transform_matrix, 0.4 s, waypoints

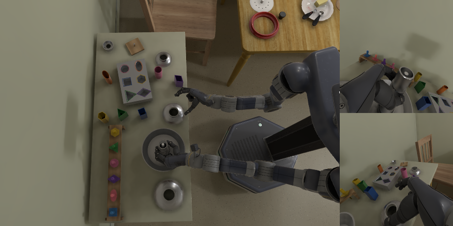R 485 -329 128, 78 8 -63, 10 -99 0, 87, tips 15 -5 125, 24 98 126, 6 97 126, -10 40 66, -21 39 60. L 641 -146 203, 27 -80 -54, -95 -31 -2, 38, tips 15 -17 124, 23 -69 125, 5 -71 125, -10 -43 56, -22 -42 51. Base. Camera 675 33 1499, -8 -24 -97, -95 31 1
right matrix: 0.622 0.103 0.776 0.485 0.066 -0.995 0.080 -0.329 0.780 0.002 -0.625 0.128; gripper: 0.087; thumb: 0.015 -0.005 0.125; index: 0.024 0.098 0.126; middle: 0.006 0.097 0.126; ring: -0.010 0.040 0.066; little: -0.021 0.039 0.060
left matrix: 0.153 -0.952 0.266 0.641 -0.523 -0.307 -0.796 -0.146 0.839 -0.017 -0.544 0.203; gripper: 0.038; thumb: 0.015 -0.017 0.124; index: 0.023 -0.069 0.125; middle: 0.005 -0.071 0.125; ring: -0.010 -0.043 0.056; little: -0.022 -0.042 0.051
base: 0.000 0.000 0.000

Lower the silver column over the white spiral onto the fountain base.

right matrix: 0.622 0.103 0.776 0.485 0.066 -0.995 0.079 -0.329 0.780 0.002 -0.626 0.128; thumb: 0.015 -0.004 0.125; index: 0.023 0.097 0.126; middle: 0.006 0.098 0.126
left matrix: 0.155 -0.952 0.265 0.639 -0.524 -0.307 -0.794 -0.138 0.837 -0.016 -0.547 0.206; gripper: 0.044; thumb: 0.015 -0.014 0.124; index: 0.023 -0.073 0.125; middle: 0.006 -0.075 0.126; ring: -0.010 -0.042 0.056
